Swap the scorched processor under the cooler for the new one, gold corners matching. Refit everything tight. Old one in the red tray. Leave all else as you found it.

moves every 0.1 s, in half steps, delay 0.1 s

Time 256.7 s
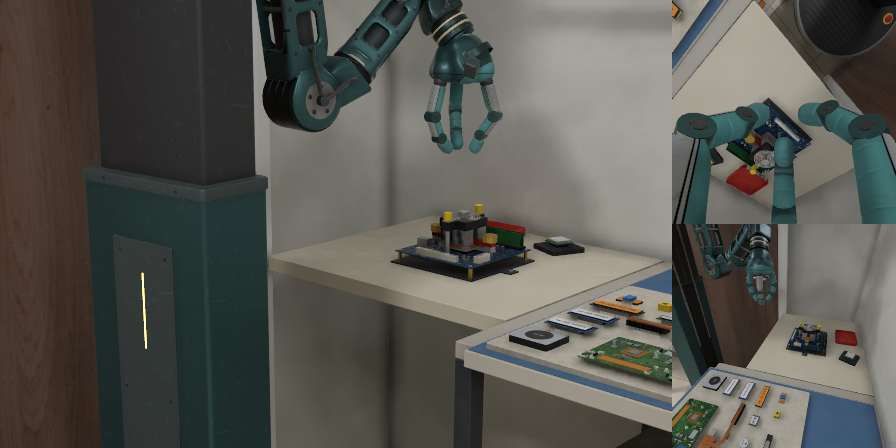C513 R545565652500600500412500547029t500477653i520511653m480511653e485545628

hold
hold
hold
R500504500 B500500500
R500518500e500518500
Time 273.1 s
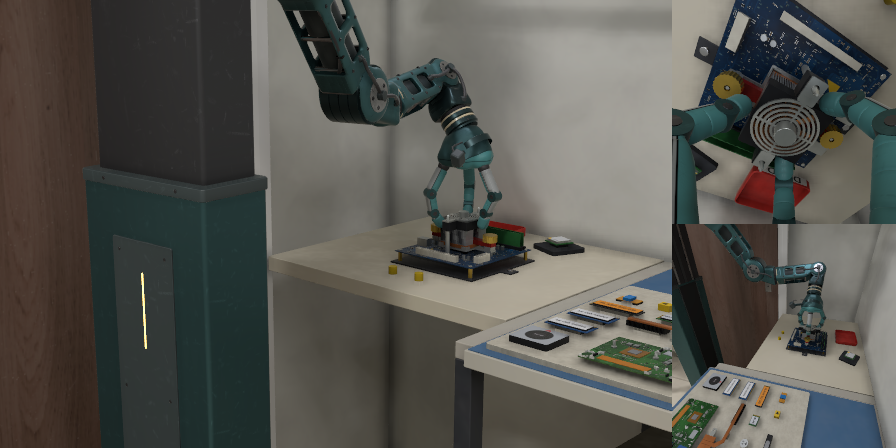C513 R554606705500600500430500571064t500462652i537521653m464521653e505547663

Rt500505498i488493496m512493496
Rt500508498i486492496m514492496
hold
hold
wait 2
R500484500
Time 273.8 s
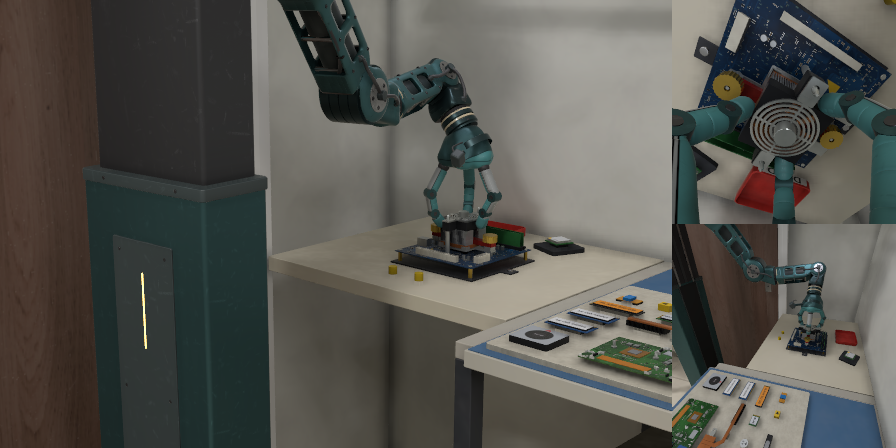C513 R554606705500600500430500571063t500463651i536521652m464521652e505547663

R500468500
R500462500
R503462497
R521472482
R540488463
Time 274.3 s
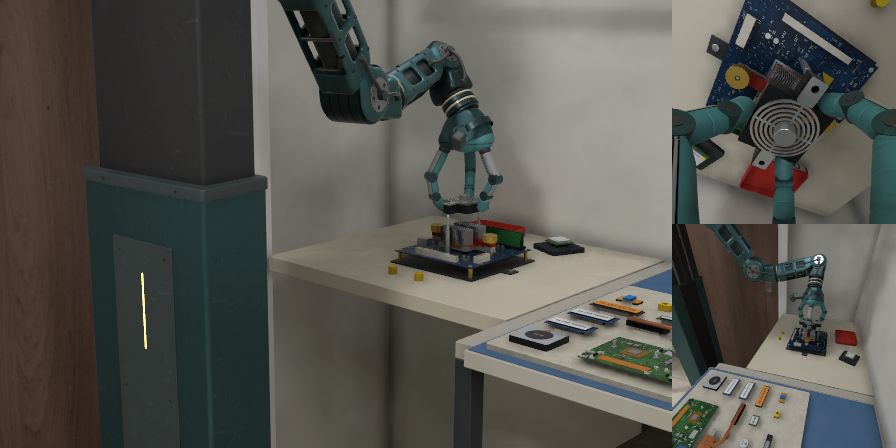C513 R554598705500600500430500571063t500463651i536521652m464521652e505547663

R560514446
R575538436
R580552430
R578556431
R575558436
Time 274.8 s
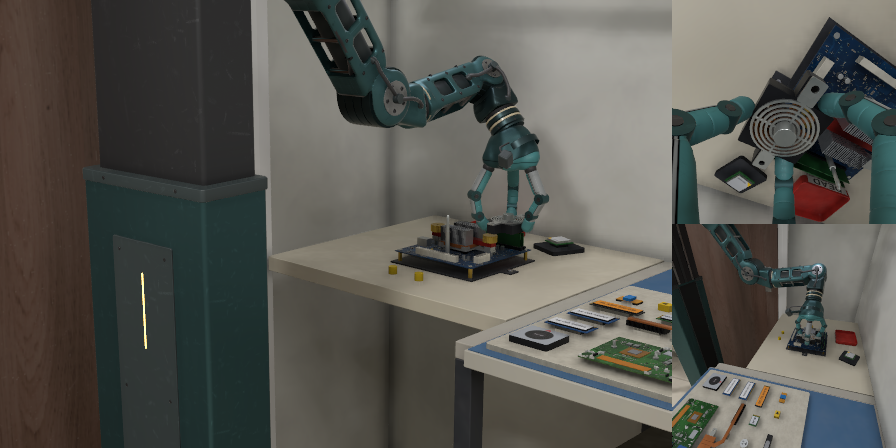C513 R573606689499600500430499571063t500463651i536521652m464521652e512548657

R570558440m514493497
R554552454i486493497m514493497
R536544471i486493497m514493497
R518534485i486493496m514493496
R504526494i486493496m514493496
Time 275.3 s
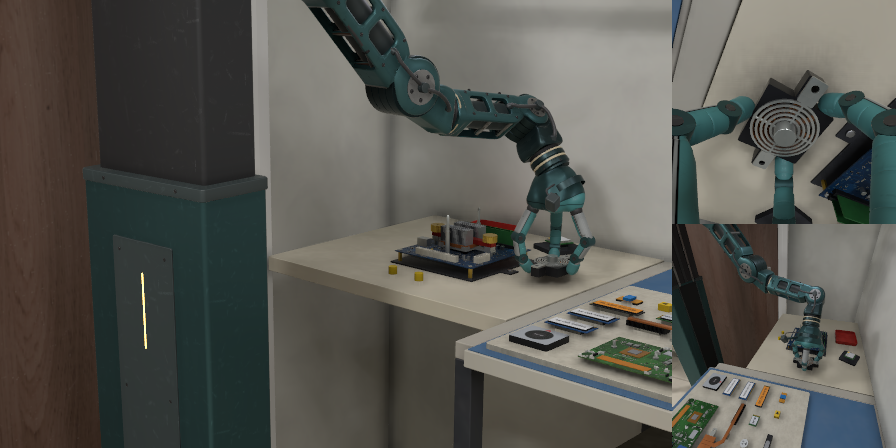C513 R587620676499600500430499571063t500463651i536521652m464521652e523543653

R499514503i486493496m514494496
R499504503i486494497m514494497
Ri486494497m514494497
Ri486494497m514494497
Rt500504499i489495498m511495498
Rt500501499i496498499m504498499
R498502501t500499500i501500500m499500500
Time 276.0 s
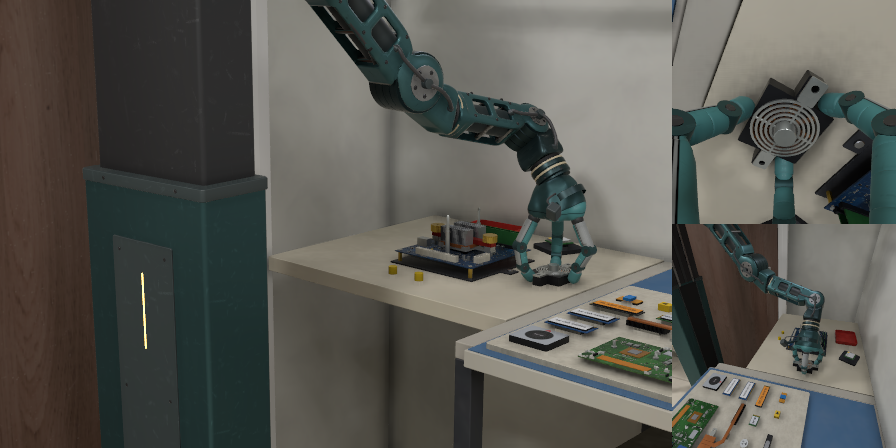C513 R588623676500600500430500571063t500463651i536521652m464521652e524542654

Rt500499500
Rt500498500i501501500m498501500
Rt500497500i502501500m498501500
R500500500t500493500i505503500m495503500
R500488500t500491501i508504500m492504500
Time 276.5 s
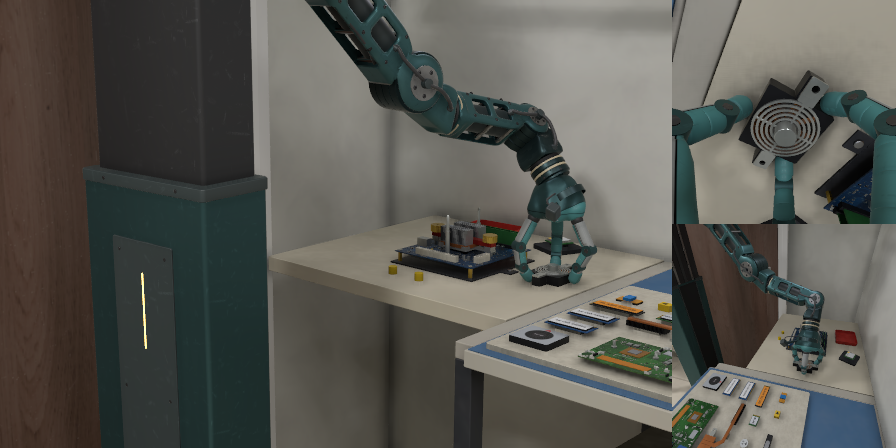C513 R588623676500600500430500571067t500461651i538522652m462522652e524542654

R500476500i506503500m492505500
R500472500t500496501i501501500m498501500
R499476498t500498500
R499486498m502499500
Rt500499500
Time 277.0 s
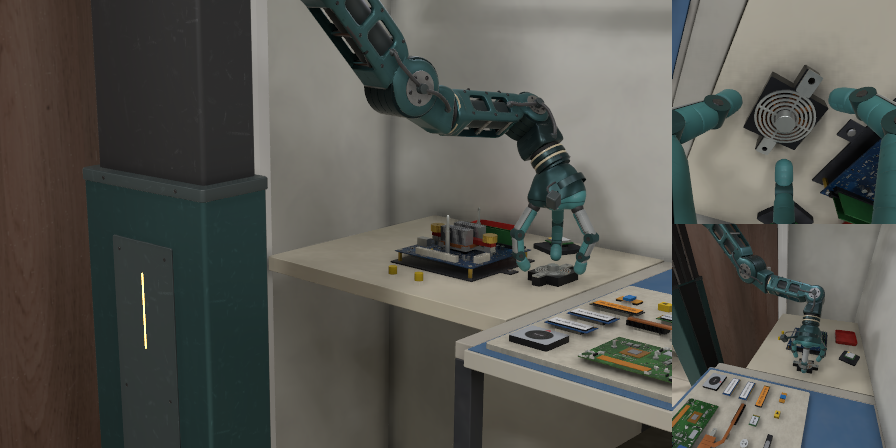C513 R587617676500600500430500571083t500452652i544525652m456525652e522544653

hold
hold
hold
R492492507500502500500t500503500i498499500m502499500
R482486517500504500500t500508500i493496500m507496500
R470480525500506500500t500512500i490494500m510494500
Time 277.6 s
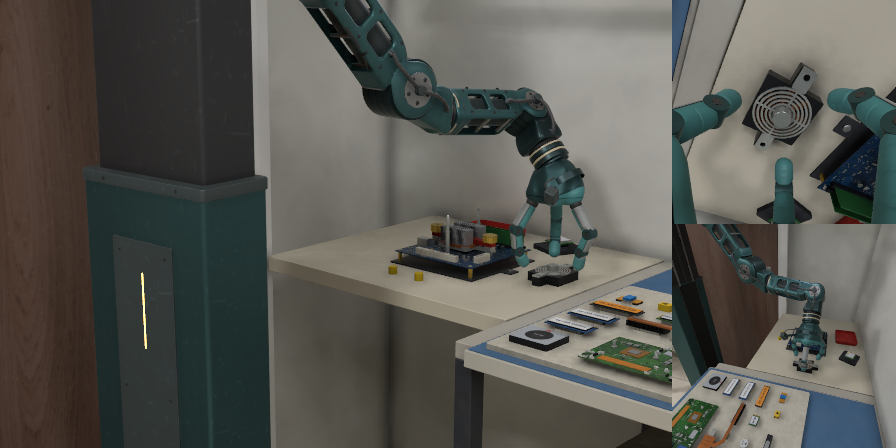C513 R586616677500600500430500572080t500452652i542524652m458524652e522544653

R462476530500508500500t500512500i490494500m510494500
R453470535500508500500t500512500i490494500m510494500
R448466541500510500500t500512500i490494500m510494500
R447466543500510500500t500511500i490494500m510494500
R447472542501510502500t500505500i496497500m509495500
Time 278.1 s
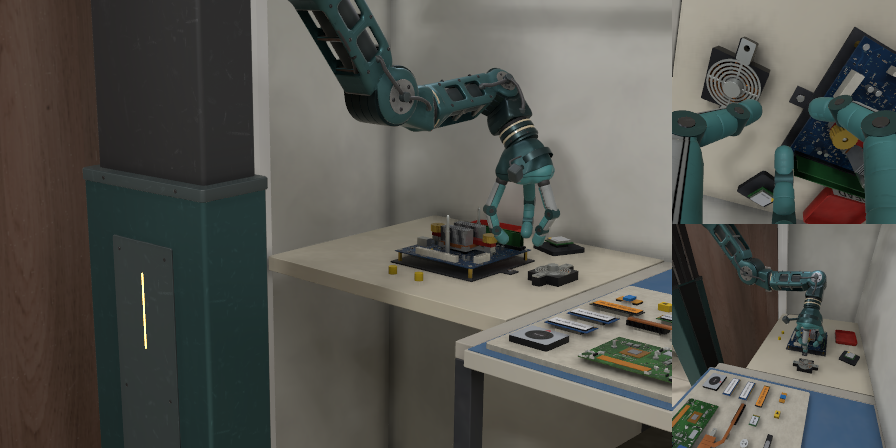C513 R574608687501600500436500577044t500472652i527516653m473516652e515547655

R452484540501510502500t500503500i495497500m504498500
R459498535500508500500t500502499i497499499m501499499
R474512522t500506498i493496497m505497497
R488524508499502503500t500501500i499499500m501499500
R496526501t500503499i495497498m505497498
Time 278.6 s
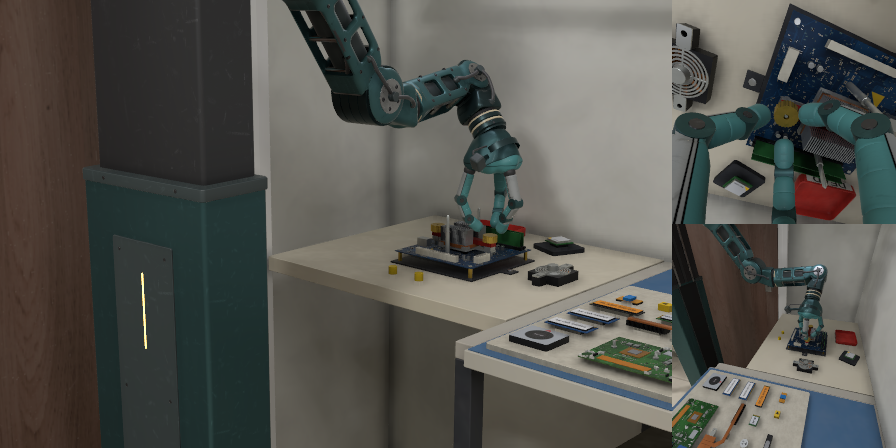C513 R564606695501600500442500581029t500478652i520512651m480512651e510547659

R500522500t500506498i491495497m509495497
R500512500t500498501i501501501m499501501
Rm496502503
Rt500495502i505503503m495503503
Ri503501501m498501501
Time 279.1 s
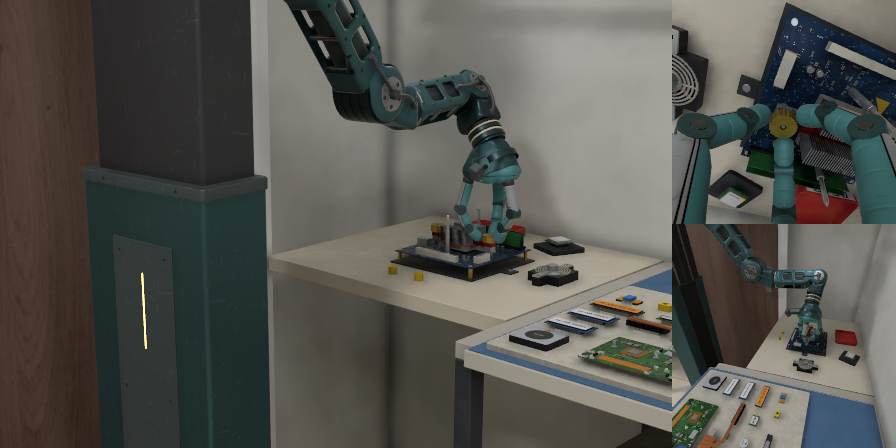C513 R564611695500600500442500581027t500478652i519511652m481511652e511547660

Rt500503500i498499500m502499500
Rt500506500i495497500m505497500
R500500500
Rt500505500i496497500m505497500
Rt500502499i499499499m502499499
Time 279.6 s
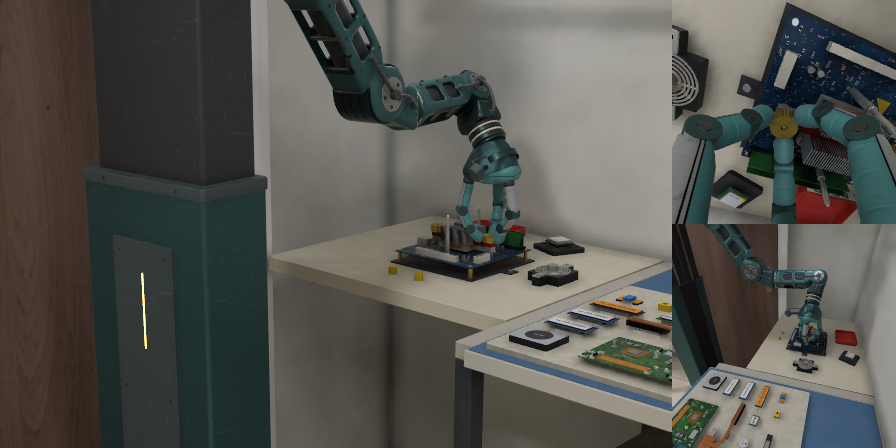C513 R564611695499600500442500581022t500481653i517510653m483510653e511547660

Rt500514493i482490490m518489489
Rt500527483i468481475m533481474
Rt500535476i460477463m541476462
R500498500502498499500
R502498499501486497500t500533477i462478465
R502500499501474497500
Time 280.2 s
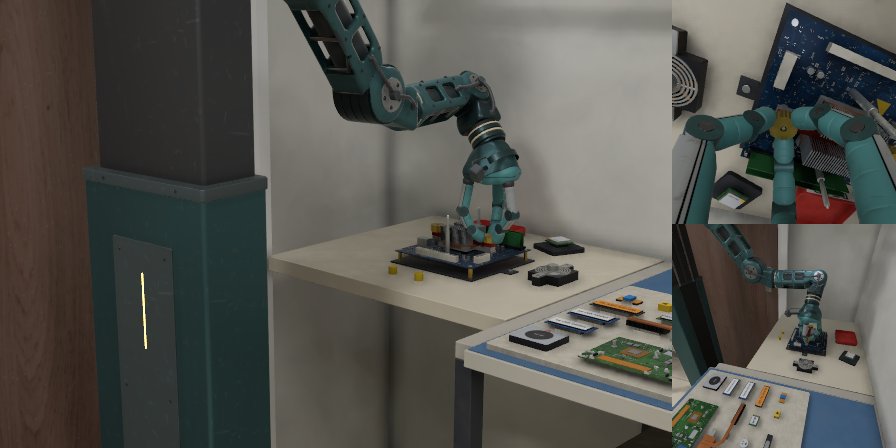C513 R564611695499600500441500581017t500483652i514508651m484509652e510547660

R502500499500470500500
R503500501500468500500
R503500501500470500500t500529482i467481473m536479471
R502498499500474500500t500530480i465480470m537478468
R502500499500484500500t500533477i462478465m540477463
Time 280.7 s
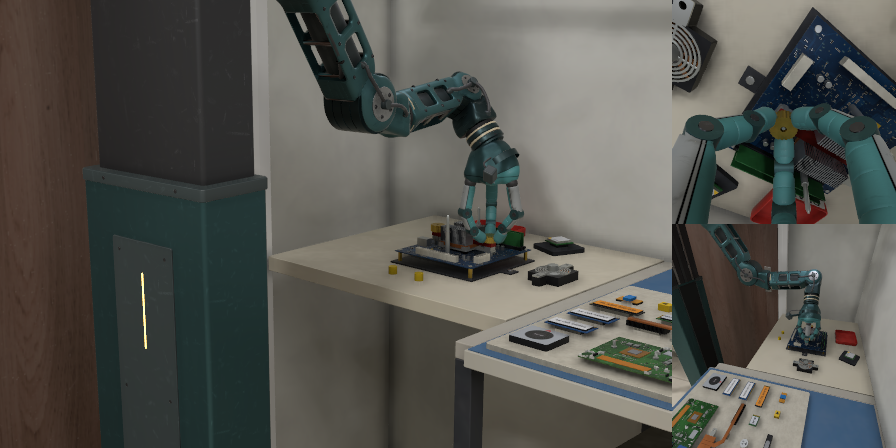C513 R564611695500600500424500565017t500484652i514508651m484509652e507550656

hold
hold
Rt500526484i469482476m533481475
R503502501t500509496i488493494m513493494
Rt500499500i500500501m500500501
R502500499t500499500i501500500m499500500
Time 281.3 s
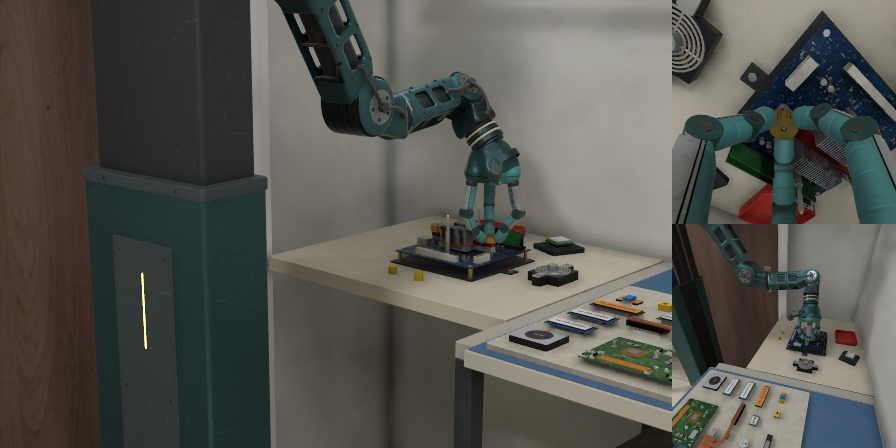C513 R564611695500600500418500557018t500483652i515509652m484509652e506551655

R502494499t500499499i501500499m499501499
R500486500t500498500i501500499m499501499
R500484500t500498500
R500486500t500499500i500500499
R500492500t500499500i501501500
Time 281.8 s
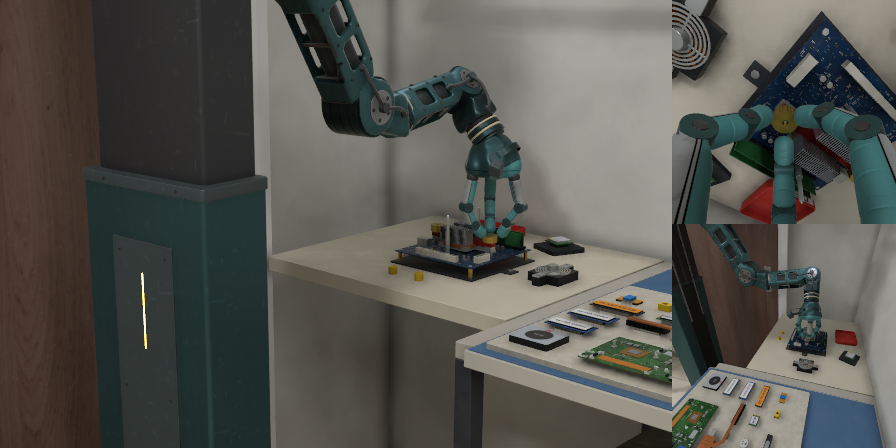C513 R564609695500600500418500557023t500480652i517510652m482510652e506551655

Ri502501500
Rt500499501i502501501m499500500
Rt500499501
Rt500501500i499499500m502499500
R500500500500512500500t500505500i496498500m504498500
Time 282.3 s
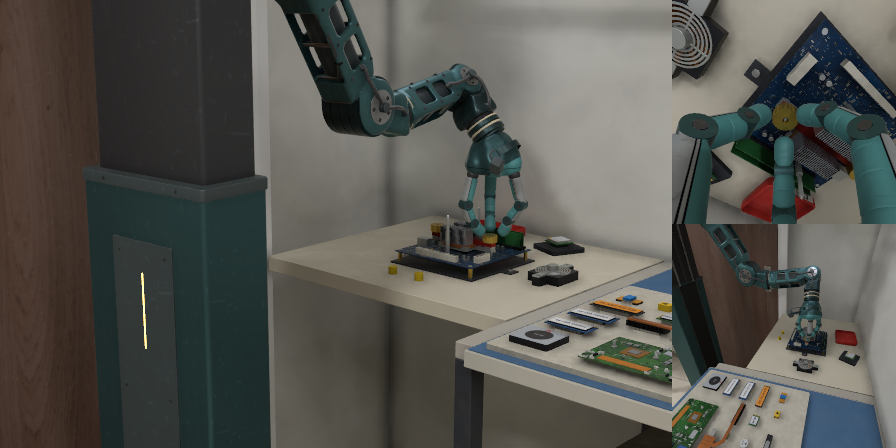C513 R564608695500600500418500557026t500478653i519511652m481511652e506551655

R500500500500524500500
R500498500500530500500t500504500i496498500m504498500
R500500500500530500500t500504499i495497498m506497498
R500500500500518500500t500513494i484491491m516491491
Rt500503499i497498499m503498499
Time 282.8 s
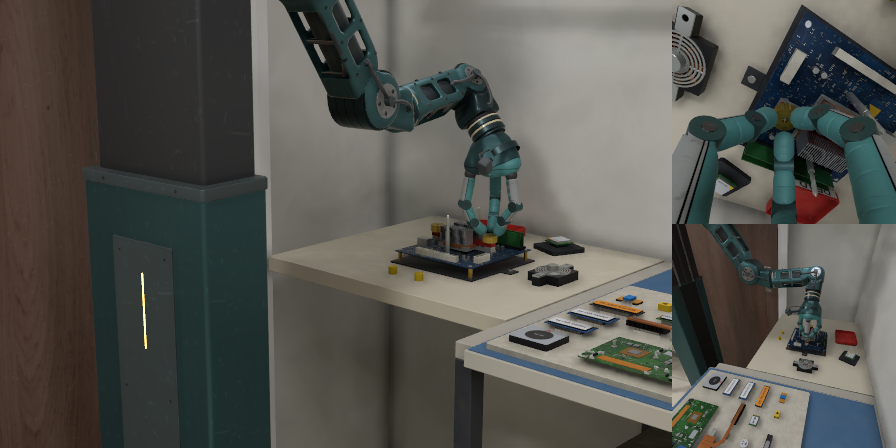C513 R564608695500600500432500574011t500486652i512507651m488507651e508549658

Rt500507497i492495496m508495496
Rt500494503i506504504m494504504
R500502500500508500500
R500508500500550500500
R500512500500578500500
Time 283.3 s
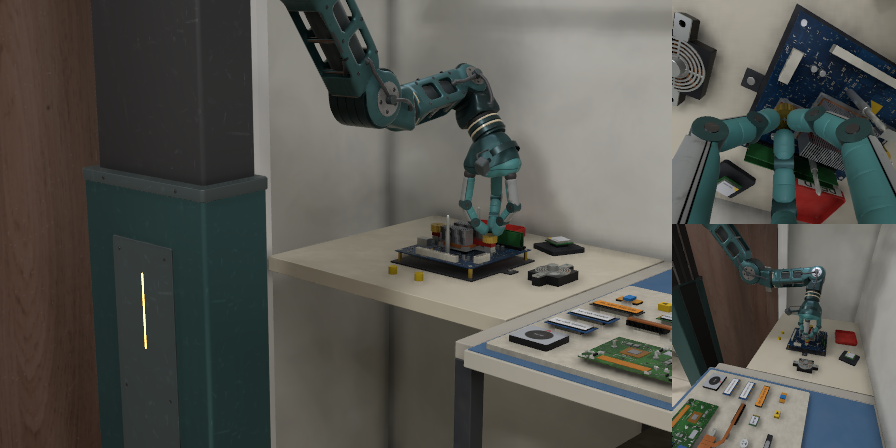C513 R564608695500600500435500576008t500487652i511506651m489506651e509548658

R500516500500516500500
R500518500500430500500m497502501
R497520499498390501500i503502502m496502502
R497518499498380501500i503502503
R499518498498378501500m495503503
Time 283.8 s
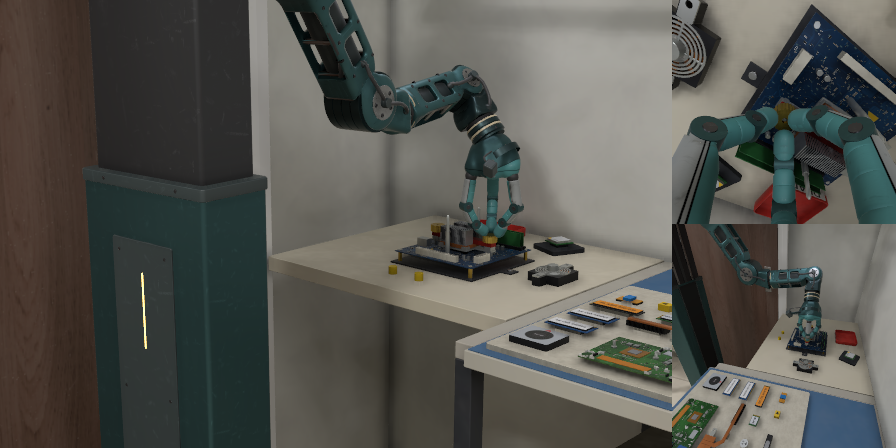C513 R564608695500600501418500557010t500485652i511507650m489506651e508550657

R499518496497380499500
R499516496499384498500i504502504m494503504
R499512496499394498500i505503504
R501506497499464498500m494504504
R501500497500548500500i506504504m493504504
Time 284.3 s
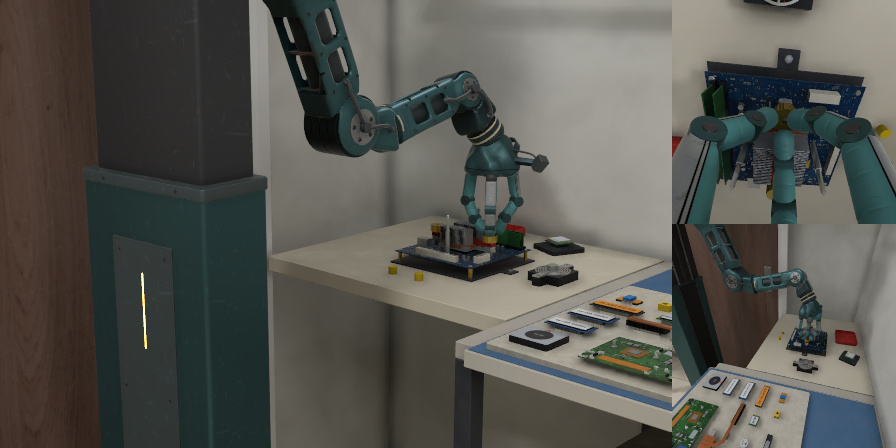C513 R564608695500600500407500462011t500485652i511506652m488507652e500557644

R497498499500596500500i506504503
R499500503500614500500i501500500
R501500502500618500500i498499498m501499499
R503498501499618498500i497498498m504498498
R503502501498618501500m504498498
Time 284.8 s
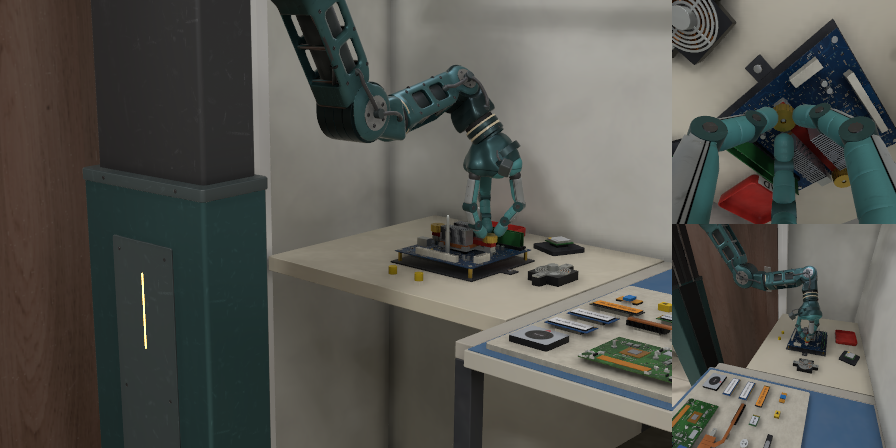C513 R564608695500600501415499553017t500485653i515509653m484509654e504553652

R503508501500616500500
R502512499500556500500
R500514500498462501500
R500516500500400500500
R499514498500382500500m501499499
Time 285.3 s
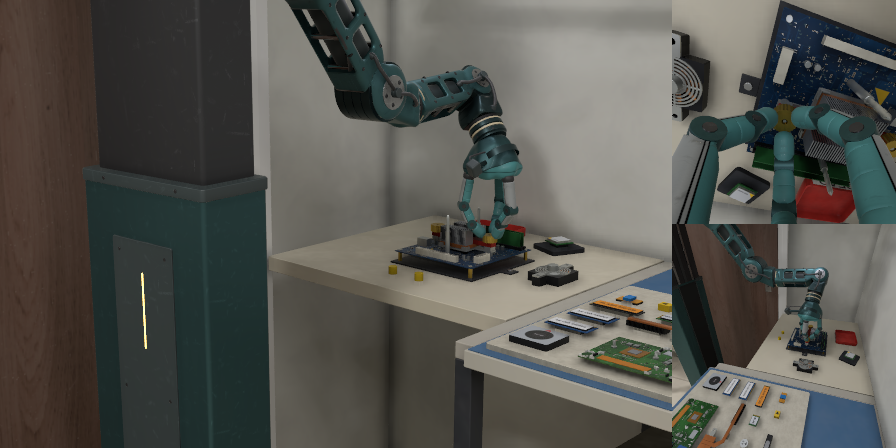C513 R564609695500600501447499585015t500485652i514508652m486508653e511546660

R499514498499380498500i498499500
R499514498499378498500
R499512498499380498500
R499508498499386498500
R501504497501430497500
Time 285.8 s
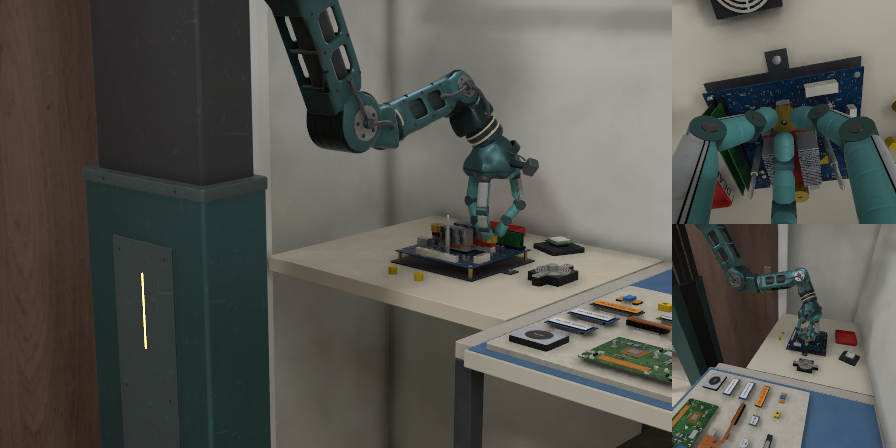C513 R564609695500600500400500492015t500485652i514508652m486508653e501556646

R501498497502514499500m502499499
R502492499500580500500
R501494502500608500500
R501496502501616497500i501500500
R501498502499618498500m500500501
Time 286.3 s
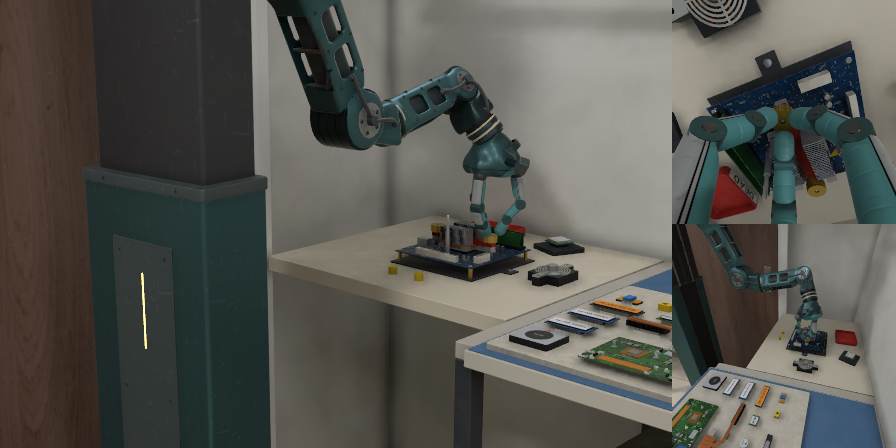C513 R564608695499600500403499524013t500485652i512507652m487507652e502555648

R503500501500618500500
R503506501500618500500
R503512501500588500500
R500514500500500500500
R499516498501420502500m499501500
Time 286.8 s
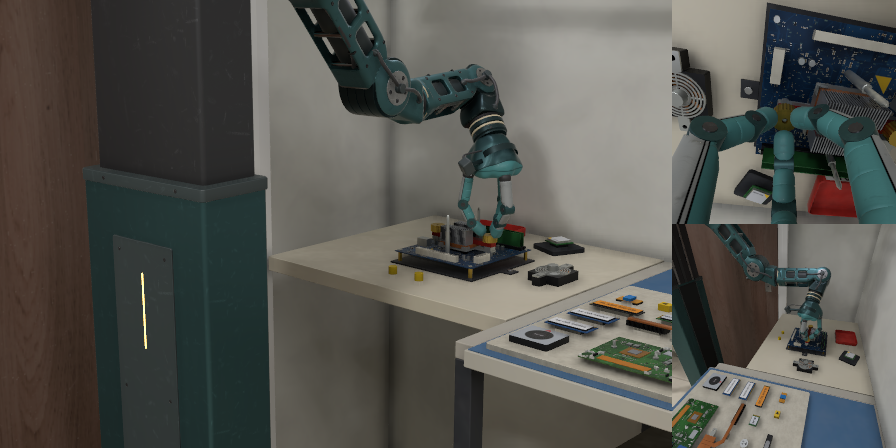C513 R564608695501600501459500591013t500485652i514508652m488507652e513545662

R499516498498386501500
R499514498497380499500i500500501
R499514498499378498500
R501514497500380500500i500500502
R501512497500384500500
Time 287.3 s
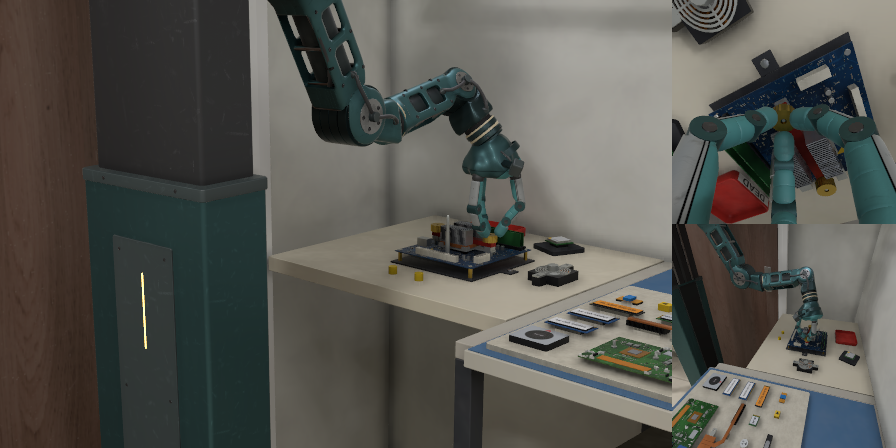C513 R564609695500600500401500512014t500484652i513507651m487508652e503554650

R501508497501404497500i501500502
R503502497501480497500
R502496499502558499500t500501500i502501502m500500501
R501494502502600499500
R501496502501614497500i500500499
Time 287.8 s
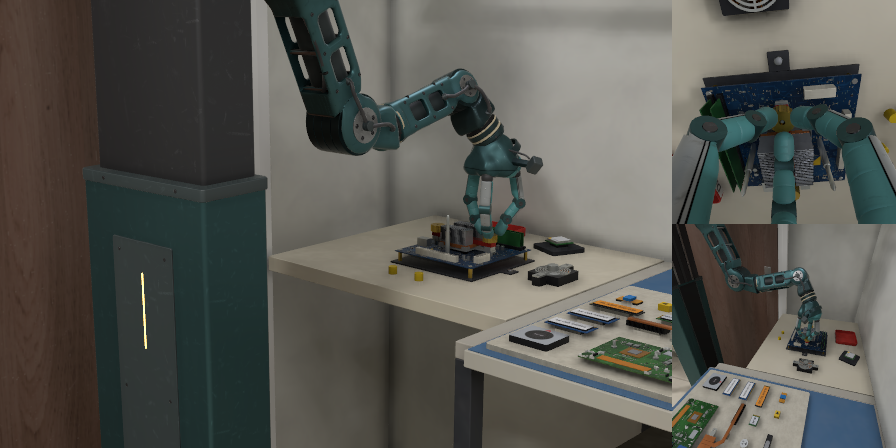C513 R564608695499600500400499494015t500485653i514508654m486508653e500556645

R501498502499618498500m501500500
R501498502500618500500
R501504504500618500500m500500499
R503512501500612500500m500500499
R502512499500538500500
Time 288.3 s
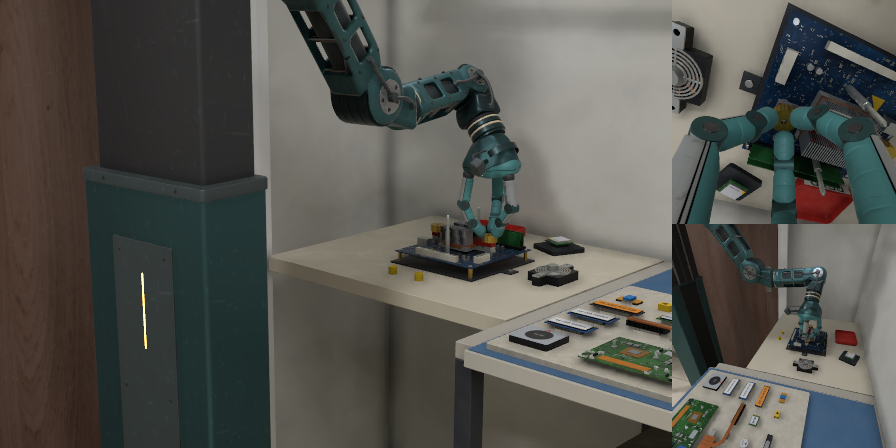C513 R564608695500600501449500586013t500485653i513508652m487508652e510548659

R499514498500444500500
R499514498500394500500t500499500
R499514498500382500500
R499514498498378501500
R501514497499378498500i500500501
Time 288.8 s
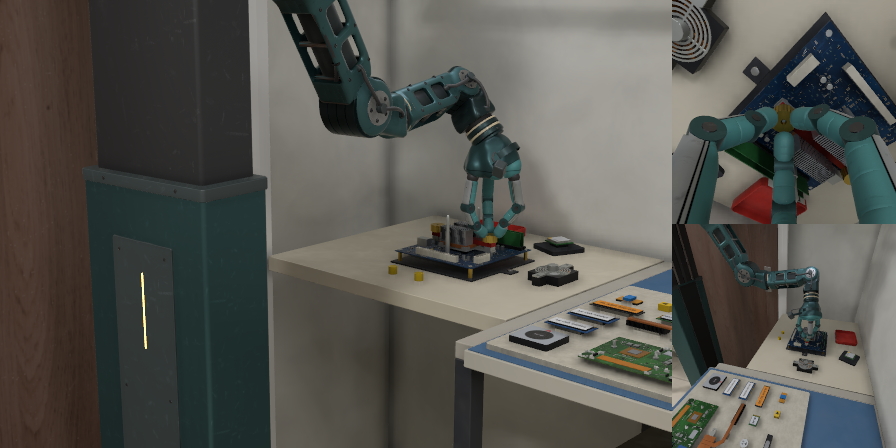C513 R564609695500600501415499552014t500485652i513508652m486508652e506551654

R501512497501382497500t500502499i498499500m503498499
R501508497501386497500t500505498i494497498m507496497
R502502499501446497500
R502496499499532498500t500505498i495497497
R502494499500588500500t500504498i494497497m507496496
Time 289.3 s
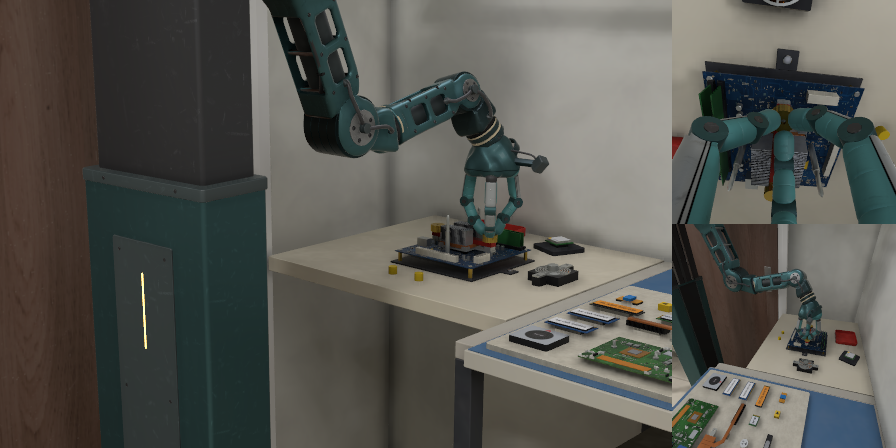C513 R564608695500600500405500469010t500487651i511506651m488507652e500557643

R503494501502610499500t500505498i494497497m509495496
R503496501501618497500m509495495
R503496501499618498500t500504498i495497497m508495495
R501502502500618500500t500494503i506503504m495503503
R501508502500618500500
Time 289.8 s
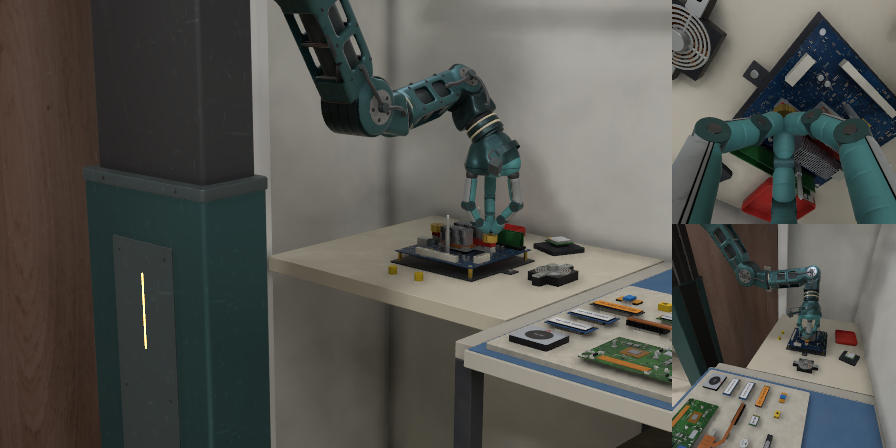C513 R564608695500600501426500567001t500491650i507504649m493504649e506551655

R502512499500572500500i505503503m495503503
R500514500500480500500i504502502m496502502
R498516501501410502500i504502502m496502502
R497516499498382501500i505503503m495503503
R497516499498378501500m494503503
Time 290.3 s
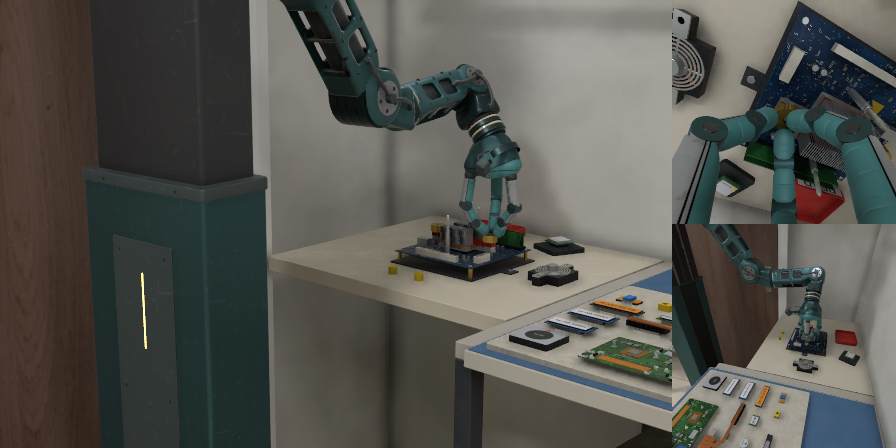C513 R564608695500600501434499575009t500485653i510506651m490506651e509548658

R497518497498378501500i506503503
R499516496499380498500i507504503m493504503
R498514494499384498500i507504504m492504504
R501508496499416498500i508505504m492505504
R499502496500498500500m492505504
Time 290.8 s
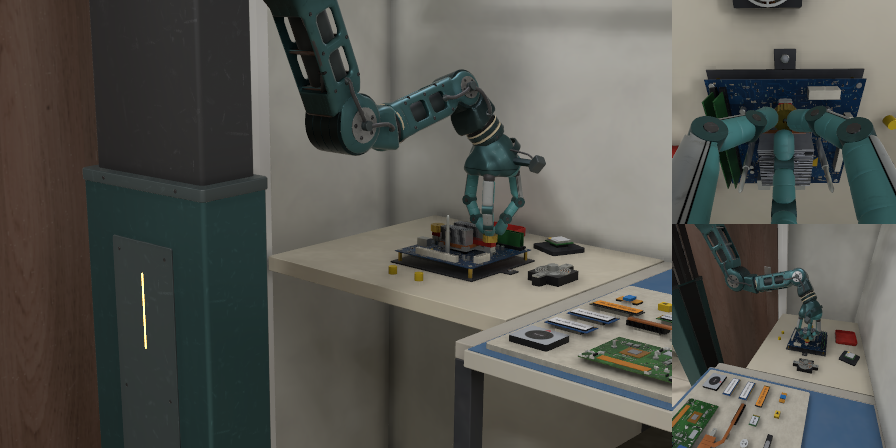C513 R564608695500600500405500469010t500485653i511506651m489507651e501556645

R497498497500570500500i508504504
R498498501500604500500i502501501
R501498502501614497500i497498499m498501501
R501498504501618497500i495497498m503498499
R501498502499610498500m504497498
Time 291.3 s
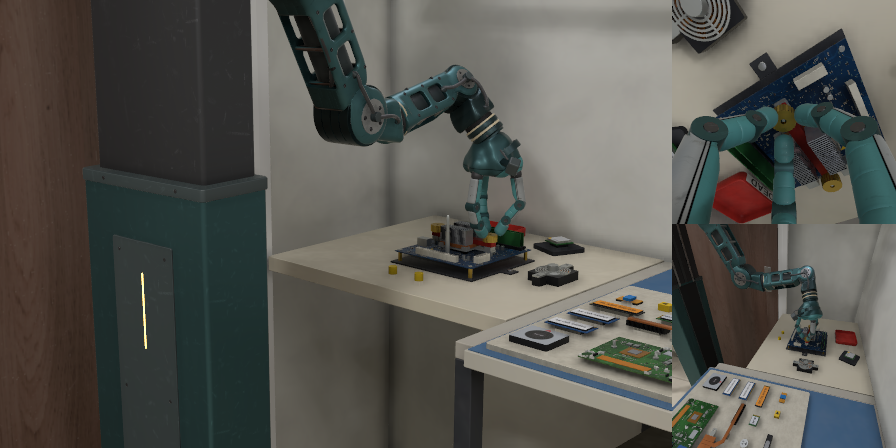C513 R564608695500600501409500540019t500485653i516509654m482510654e503554651

R502498499498570501500
hold
R500500500500504500500
hold
hold
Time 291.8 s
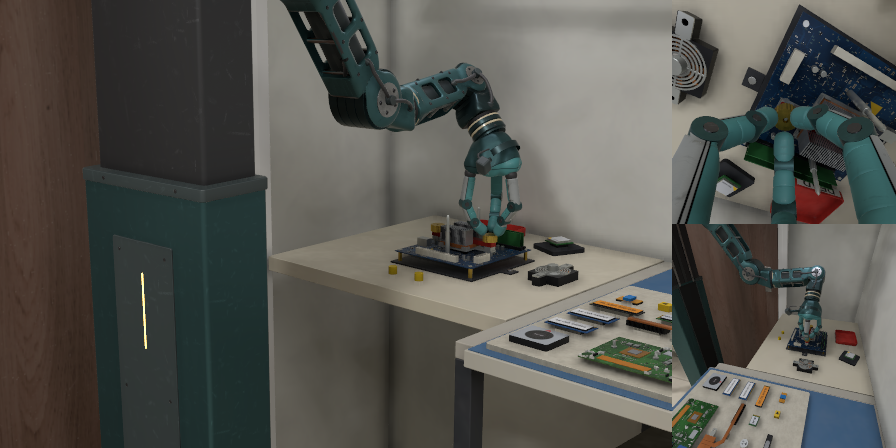C513 R564607695500600500434500575014t500485653i513508653m486508653e509549658

R500508500501548502500
R501514502501582502500
R503512501500516500500
R501514502500430500500m501500500
R500514500499390498500
